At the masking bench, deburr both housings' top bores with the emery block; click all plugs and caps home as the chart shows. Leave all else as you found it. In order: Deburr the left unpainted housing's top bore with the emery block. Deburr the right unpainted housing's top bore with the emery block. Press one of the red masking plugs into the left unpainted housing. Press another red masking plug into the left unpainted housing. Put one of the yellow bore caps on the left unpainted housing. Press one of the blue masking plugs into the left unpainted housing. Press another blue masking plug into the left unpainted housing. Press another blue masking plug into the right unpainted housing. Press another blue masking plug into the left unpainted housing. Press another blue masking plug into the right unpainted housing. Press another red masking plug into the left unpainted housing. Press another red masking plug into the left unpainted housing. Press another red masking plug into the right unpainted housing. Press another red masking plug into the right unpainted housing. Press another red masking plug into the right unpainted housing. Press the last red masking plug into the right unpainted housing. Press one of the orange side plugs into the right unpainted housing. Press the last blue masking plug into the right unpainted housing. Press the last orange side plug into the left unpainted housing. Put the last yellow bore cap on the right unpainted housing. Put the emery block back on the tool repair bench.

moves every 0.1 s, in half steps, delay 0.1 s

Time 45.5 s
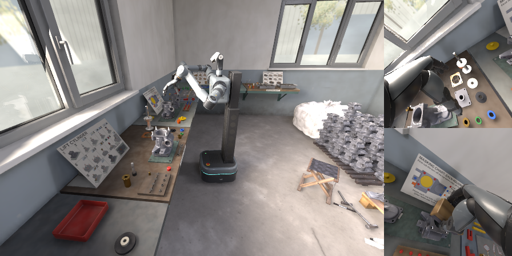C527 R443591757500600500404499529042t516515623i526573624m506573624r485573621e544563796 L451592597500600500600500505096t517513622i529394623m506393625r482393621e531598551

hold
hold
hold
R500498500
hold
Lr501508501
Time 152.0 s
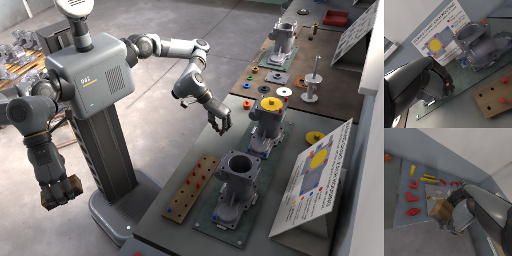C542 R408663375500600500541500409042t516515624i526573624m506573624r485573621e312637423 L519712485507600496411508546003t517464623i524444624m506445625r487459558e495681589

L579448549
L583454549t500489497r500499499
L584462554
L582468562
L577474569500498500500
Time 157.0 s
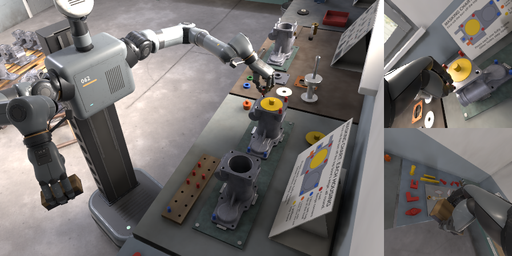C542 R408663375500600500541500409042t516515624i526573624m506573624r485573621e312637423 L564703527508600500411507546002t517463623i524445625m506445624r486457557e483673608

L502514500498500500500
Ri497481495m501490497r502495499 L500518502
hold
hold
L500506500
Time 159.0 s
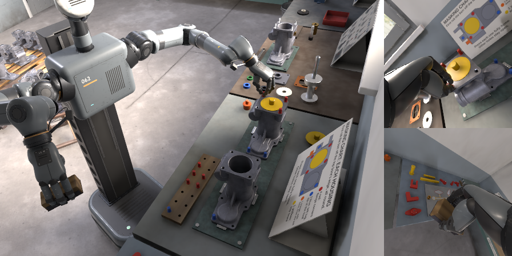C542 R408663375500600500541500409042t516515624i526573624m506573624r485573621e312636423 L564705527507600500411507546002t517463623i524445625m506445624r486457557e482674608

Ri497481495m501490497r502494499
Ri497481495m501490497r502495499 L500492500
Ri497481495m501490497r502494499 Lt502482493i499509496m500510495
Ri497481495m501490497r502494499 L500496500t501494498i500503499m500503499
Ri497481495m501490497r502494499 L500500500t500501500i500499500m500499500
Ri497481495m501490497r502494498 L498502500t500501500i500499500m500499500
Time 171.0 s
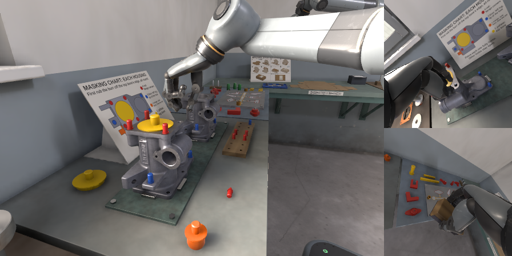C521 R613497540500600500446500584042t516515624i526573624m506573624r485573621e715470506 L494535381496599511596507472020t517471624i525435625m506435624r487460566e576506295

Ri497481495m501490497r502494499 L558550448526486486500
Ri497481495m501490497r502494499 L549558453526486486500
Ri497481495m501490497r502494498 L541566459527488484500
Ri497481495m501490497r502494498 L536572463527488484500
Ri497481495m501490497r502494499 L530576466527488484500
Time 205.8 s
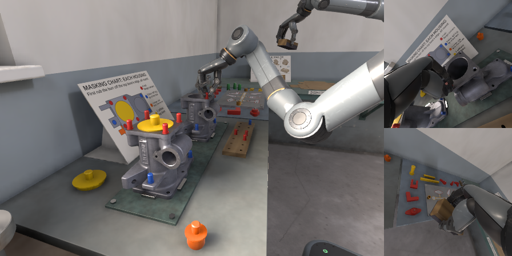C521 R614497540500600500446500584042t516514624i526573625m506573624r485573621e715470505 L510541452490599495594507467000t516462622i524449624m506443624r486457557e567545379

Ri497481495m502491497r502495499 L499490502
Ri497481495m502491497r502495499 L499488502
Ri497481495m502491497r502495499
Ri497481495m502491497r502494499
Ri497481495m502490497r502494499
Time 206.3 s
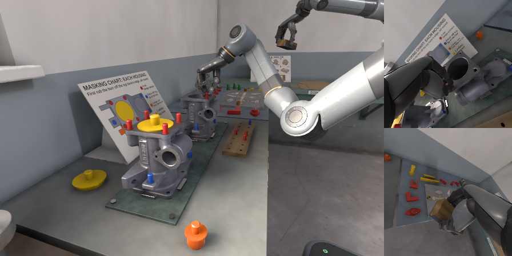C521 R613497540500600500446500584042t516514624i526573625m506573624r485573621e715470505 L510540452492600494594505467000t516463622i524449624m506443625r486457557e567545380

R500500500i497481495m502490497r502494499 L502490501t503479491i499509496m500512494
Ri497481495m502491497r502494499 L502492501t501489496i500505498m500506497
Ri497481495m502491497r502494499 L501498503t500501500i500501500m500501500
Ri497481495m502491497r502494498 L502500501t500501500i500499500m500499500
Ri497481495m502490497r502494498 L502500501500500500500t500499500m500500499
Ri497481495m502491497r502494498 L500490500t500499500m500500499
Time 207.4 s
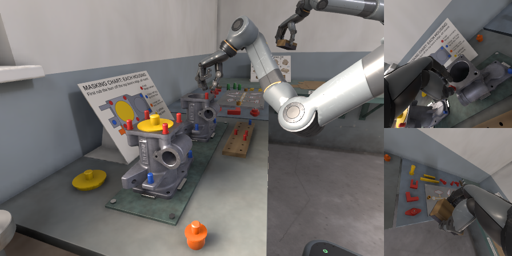C521 R613497540500600500446500584042t516514624i526573625m506573624r485573621e715470506 L512534453492600494594506467017t516471623i525438625m506436625r487458559e566543382

Ri497481495m502490497r502494499 L585528537504500499500r500501505e514514496
Ri497481495m502490497r502494499 L587540536504500499500t500499501m500501500r500501504e521520494
Ri497481495m502491497r502494499 L583554528504500499500r500501503e518520485
Ri497481495m502491497r502494498 L576566519504500499500e520526477
Ri497481495m502491497r502494498 L559580505505500497500e530534466
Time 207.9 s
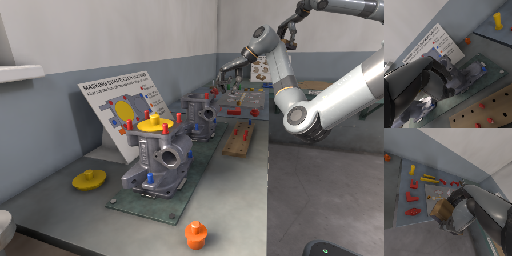C521 R613497540500600500446500584042t516514624i526573625m506573624r485573621e715471506 L535544463491600498594508468020t517471624i525435624m506435625r487460566e571548380

Ri497481495m502491497r502494498 L540590493505500497500e541542455
Ri497481494m502491497r502495499 L521596488504500499500e544540451
Ri497481495m502491498r502495499 L502598494504500499500
Ri497481495m502491498r502495499 L496586499
Ri497481495m502491497r502495499 L496564501
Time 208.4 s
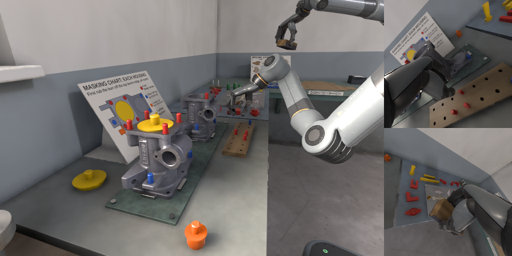C521 R613497540500600500446500584042t516514624i526573625m506573624r485573621e715471506 L543566462492600502594508468019t517471624i525435624m506435625r487460567e580556371

R502500501i497481495m502490497r502494499 L499536502502500501500
Ri497481495m502490497r502494499
Ri497481495m502490497r502494499 L501502498
Ri497481495m502491497r502494499
Ri497481495m502491497r502494498
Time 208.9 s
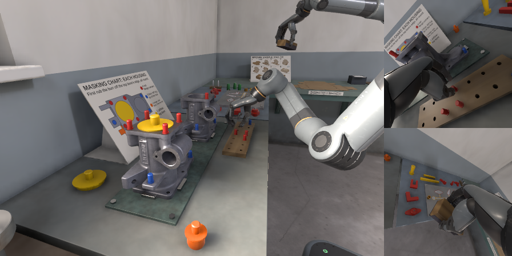C521 R613497540500600500446500584042t516514624i526573625m506573624r485573621e715470505 L542575462492600503594509468019t517471624i525435624m506435625r487460567e582558368

Ri497481495m502490497r502494498 L498508499
Ri497481495m502490497r502494499 L497520497t500499500m500501500
R499498497i497481495m502491497r502495499 L497528495t500494500i500504501m500505500
Ri497481495m502491497r502495499 L499526496m500505500
Ri497481495m502491497r502494499 L501518498t500494500i500505500m500506500
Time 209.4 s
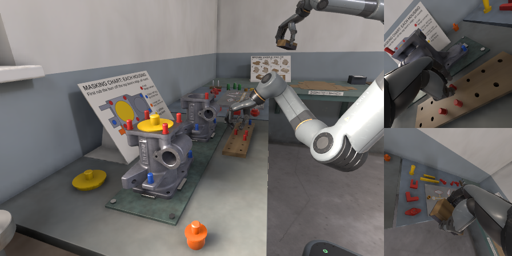C521 R613497540500600500446500584042t516514624i526573625m506573624r485573621e715471506 L542580462492600503594509468014t517468624i525437625m506438625r487460567e583558366

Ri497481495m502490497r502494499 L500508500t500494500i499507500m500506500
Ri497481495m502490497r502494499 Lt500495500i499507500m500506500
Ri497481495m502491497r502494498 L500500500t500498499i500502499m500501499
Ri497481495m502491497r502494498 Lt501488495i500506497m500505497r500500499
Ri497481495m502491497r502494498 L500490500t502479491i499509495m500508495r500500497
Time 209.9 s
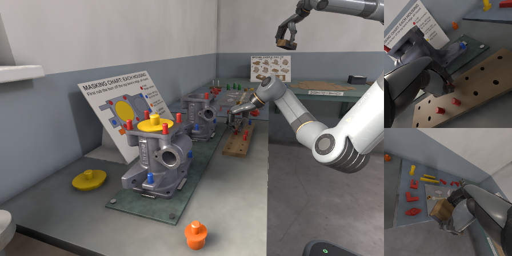C521 R613497540500600500446500584042t516514624i526573625m506573624r485573621e715471506 L542581462492600503594509468005t517465625i524442626m506443625r487460567e583558366

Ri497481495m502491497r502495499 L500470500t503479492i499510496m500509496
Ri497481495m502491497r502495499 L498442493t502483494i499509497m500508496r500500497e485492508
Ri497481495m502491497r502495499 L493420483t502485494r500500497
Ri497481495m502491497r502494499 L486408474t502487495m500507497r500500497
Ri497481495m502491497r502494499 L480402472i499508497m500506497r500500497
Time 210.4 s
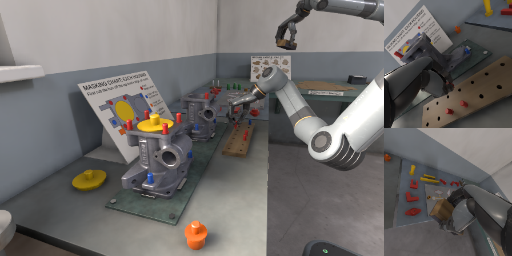C521 R613497540500600500446500584042t516514624i526573625m506573624r485573621e715471506 L541568459492600503594509468002t517461623i524442625m506444624r487460562e579557368

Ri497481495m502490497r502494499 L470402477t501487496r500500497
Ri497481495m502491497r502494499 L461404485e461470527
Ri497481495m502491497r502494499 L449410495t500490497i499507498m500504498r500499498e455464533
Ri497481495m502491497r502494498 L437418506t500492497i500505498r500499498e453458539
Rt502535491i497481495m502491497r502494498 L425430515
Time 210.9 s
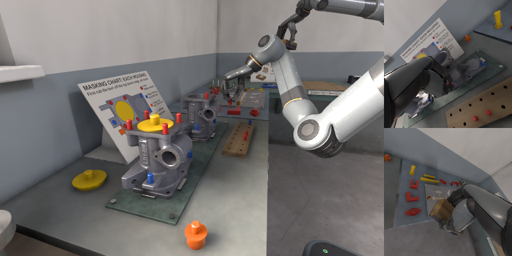C521 R613497540500600500446500584042t516514624i526573625m506573624r485573621e715471506 L532545455492600503594509468002t517461623i524442625m506444624r487459558e572551373

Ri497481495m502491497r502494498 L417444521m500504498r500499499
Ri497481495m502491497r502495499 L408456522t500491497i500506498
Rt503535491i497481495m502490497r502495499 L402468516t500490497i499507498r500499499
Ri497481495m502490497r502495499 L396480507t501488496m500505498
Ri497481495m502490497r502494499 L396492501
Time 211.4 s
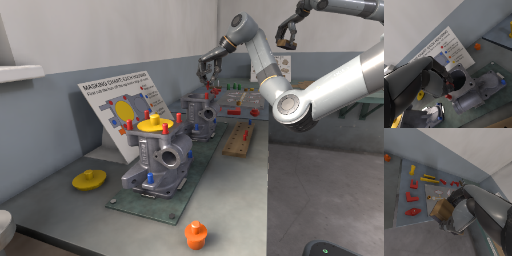C521 R613497540500600500446500584042t516515624i526573625m506573624r485573621e715471506 L506530460493600503594508468002t517462623i525442625m506444624r486458556e559535383

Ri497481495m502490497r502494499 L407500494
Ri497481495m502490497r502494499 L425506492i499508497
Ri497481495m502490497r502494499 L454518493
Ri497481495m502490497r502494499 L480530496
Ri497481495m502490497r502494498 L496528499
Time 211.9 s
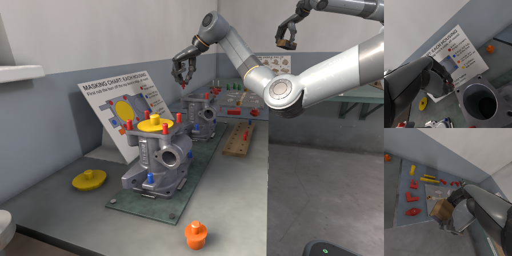C521 R613497540500600500446500584042t516515624i526573625m506573624r485573621e715471506 L487531459493600503594508468002t517461623i524442625m506444624r486458556e555531383

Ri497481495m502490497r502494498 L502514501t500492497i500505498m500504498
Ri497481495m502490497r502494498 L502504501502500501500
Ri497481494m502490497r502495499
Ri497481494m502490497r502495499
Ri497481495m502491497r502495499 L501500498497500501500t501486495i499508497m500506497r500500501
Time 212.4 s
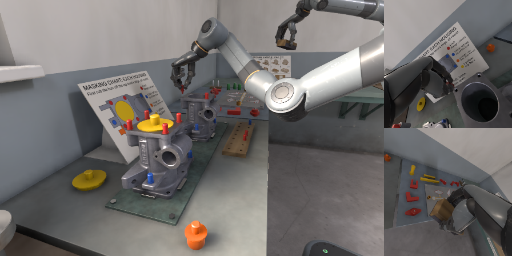C521 R613497540500600500446500584042t516514624i526573625m506573624r485573620e715471506 L487534459492600504594509468003t517462623i525442624m506444624r486458556e556532383

Ri497481495m502491497r502495499 L505502497494500504500t501483494i499510497m500508497
Rt504535491i497481495m502490497r502495499 L507506498494500504500
Ri497481495m502490497r502494499 L508512501m500508496
Ri497481495m502490497r502494499 L504512499
Ri497481495m502490497r502494499 L501512498
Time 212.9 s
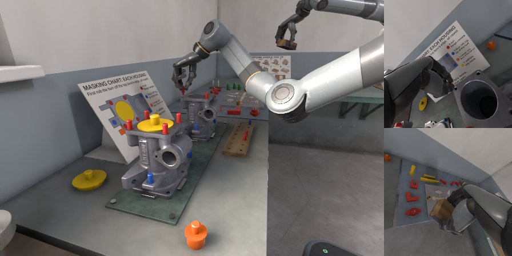C521 R613497540500600500446500584042t516515624i526573625m506573624r485573621e715471506 L488536459490599501594510468001t517461623i524442625m506444624r486457557e556533382

Ri497481495m502490497r502494499 L496510499
Ri497481495m502491497r502494499 L496510499
Ri497481495m502491497r502494499 L498512499
Ri497481495m502490497r502494498 L501516498
Ri497481495m502490497r502494498 L503514499e498502493
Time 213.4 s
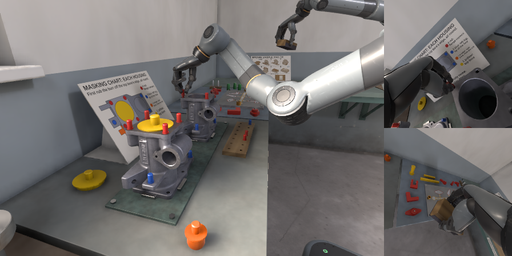C521 R613497540500600500446500584042t516514624i526573625m506573624r485573621e715471506 L487539459490599501594510468001t517461623i524442625m506444624r486457557e557534381

Ri497481495m502491497r502494499
Ri497481495m502491497r502495499 L500504500t501483493i499511496r500500499
Ri497481495m502491497r502495499 Lt502480491i499512495m500509495
Ri497481495m502491497r502494499 Lt502477490i499514495m500511495
Rt503535491i497481495m502491497r502494499 L500510500
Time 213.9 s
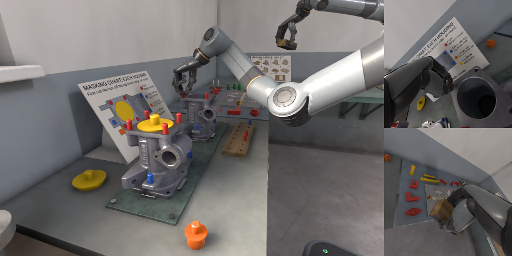C521 R613497540500600500446500584042t516514624i526573625m506573624r485573621e715471506 L488540459490599501594510468001t517460623i524442625m506444624r486457556e557534380

Ri497481495m502491497r502494499 L500520500
R500500500i497481495m502491497r502494498 L500528500499500497500
Ri497481495m502491497r502494498 L499536502
Ri497481495m502491498r502494498 L499538502
Ri497481495m502491498r502495499
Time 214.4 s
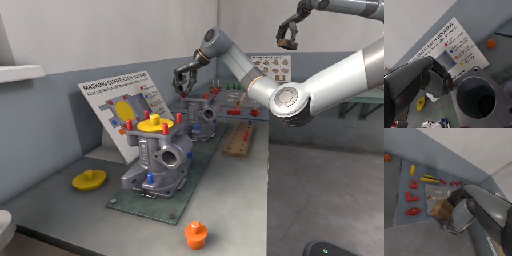C521 R614497540500600500446500584042t516514624i526573625m506573624r485573620e715470506 L488541459488599501594511468000t517460623i524442625m506444624r486458556e557535380

Ri497481495m502491498r502495499 L499526502
Ri497481495m502490497r502495499 L499512502
Ri497481495m502490497r502494499 L499502502
Ri497481495m502490497r502494499 L499492502
R500498500i497481495m502490497r502494499 L500490500
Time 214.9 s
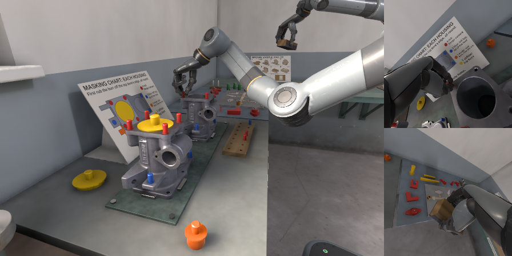C521 R613497540500600500446500584042t516515624i526573625m506573624r485573621e715470506 L488540459490599500594510468001t517460623i524442625m506444624r486458556e557534381

Ri497481495m502490497r502494499 Lt503481492i499512495m500510495
Ri497481495m502490497r502494498 Lt503478490i499513495m500511494
Ri497481495m502490497r502494498 Lt503477490
Ri497481495m502490497r502494498
Ri497481495m502491497r502495499 L500494500t501489496i500506498m500505498
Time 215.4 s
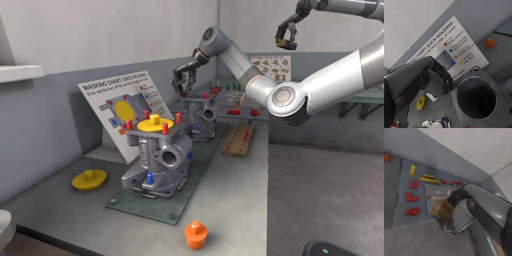C521 R613497540500600500446500584042t516514624i526573625m506573624r485573620e715470505 L487540459491600500594509468001t517461623i524442625m506444625r486458556e557534381

Ri497481495m502491497r502495499 L500500500t500501500i500499500m500500501
Ri497481495m502491497r502495499 Lm500499500
R500500500i497481495m502490497r502494499 L502502501t500499500i500501500m500500499
Ri497481495m502490497r502494499 L502492501t500499500i500501500m500500499
Ri497481495m502491497r502494499 L502476501t500501500i500499500m500498500
Ri497481495m502491497r502494499 L512464502t500508499i501493499m500492499r500501503
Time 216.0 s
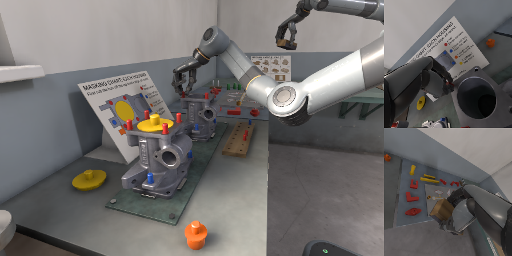C521 R613497540500600500446500584042t516514624i526573625m506573624r485573621e715470506 L487540459491600500594509468005t517463623i525440626m506442625r486458556e557534381

Ri497481495m502491497r502494499 L528466503t500509499i501492499m500491499r500502506
Ri497481495m502490497r502494498 L553478505t500507500i500496499m500494500r500502508
Ri497481495m502490497r502494498 L578486507m500499501
Ri497481495m502491497r502494498 L593494506i500501500r500500504
Ri497481495m502491497r502495499 L601502502m500501500
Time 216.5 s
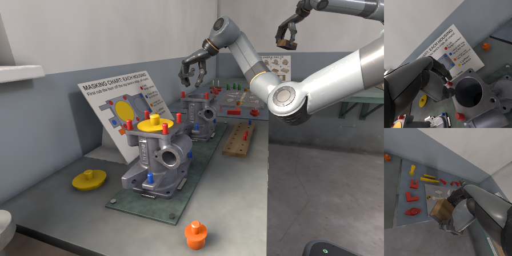C521 R613497540500600500446500584042t516514624i526573625m506573624r485573620e715471506 L501532460490600501594510468021t517472623i525434624m506434625r487460564e560537383

Ri497481495m502491497r502495499 L601516494501500498500r500500502e529536489
Ri497481495m502491497r502495499 L597530486
Ri497481495m502491497r502494499 L589544475
Ri497481495m502491497r502494499 L578556467501500498500
Ri497481495m502490497r502494499 L571568465
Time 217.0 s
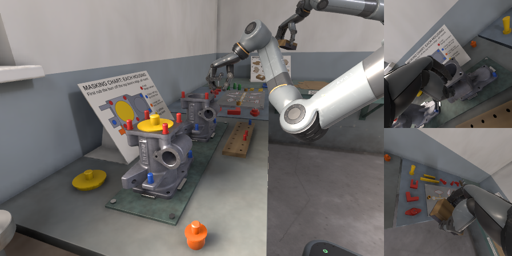C521 R613497540500600500446500584042t516514624i526573625m506573624r485573621e715470506 L524538458490599502594510468021t517472623i525435624m506435625r487460567e567546378

Ri497481495m502490497r502494499 L565576465501500496500
Ri497481495m502491497r502494499 L562580466
Ri497481495m502491497r502494498 L558582471e543532441
Ri497481495m502491497r502494498 L551582479e538524443
Ri497481495m502491497r502494498 L543586485e538518449
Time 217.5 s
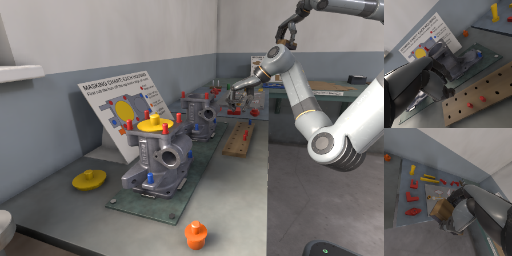C521 R613497540500600500446500584042t516514624i526573625m506573624r485573621e715471506 L543560449491600503594509468021t517472623i525435624m506435625r487460567e582559360

Ri497481495m502491497r502495499 L530576491501500498500e530514460
Ri497481495m502491497r502495499 L515558494
Ri497481495m502491497r502495499 L505536497
Rt502535491i497481495m502491497r502494499 L500514500
Ri497481495m502491497r502494499
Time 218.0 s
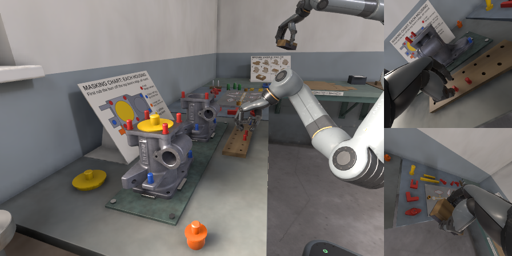C521 R613497540500600500446500584042t516514624i526573625m506573624r485573621e715471506 L549575447492600503594509468021t517472623i525435624m506435625r487460567e587561354

Ri497481495m502490497r502494499
Rt503535491i497481495m502490497r502494499
Ri497481495m502490497r502494498
Ri497481495m502490497r502494498 L499502497
Ri497481495m502490497r502494498 L499514497
Ri497481495m502490497r502495499 L497526497t500498500i500502500m500503500
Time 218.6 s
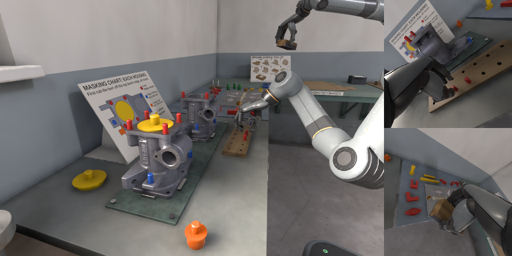C521 R613497540500600500446500584042t516515624i526573625m506573624r485573620e715471506 L548576447492600503594509468021t517472623i525435624m506435625r487460567e587561353

Ri497481495m502490497r502495499 L499528497t500496500i500504500m500505500
Ri497481495m502490497r502495499 L501524498i500504500m500505500
Ri497481495m502490497r502494499 L500514500t500497500i500504500m500505500
Ri497481495m502490497r502495499 Lt500497500i500504500m500505500
Ri497481495m502490497r502494499 Lt500497500i500504500m500505500
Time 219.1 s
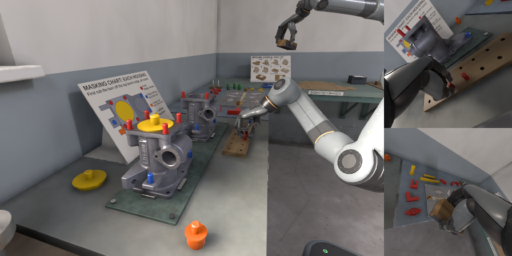C521 R613497540500600500446500584042t516515624i526573625m506573624r485573621e715471506 L548581446492600503594509468011t517468623i525439624m506441625r487460567e588561351

Ri497481495m502490497r502494499 Lt500497500i500505500m500505500
Ri497481495m502490497r502494499 L501496498t500501500i500505500m500505500
Ri497481495m502490497r502494499 L501482498t500496499i500502499m500503498
Rt504535491i497481495m502490497r502494499 L497464501t501487496i500504498m500505497r500500498
Ri497481495m502490497r502494499 L488450511t502479493i500506497m500507496r500500497
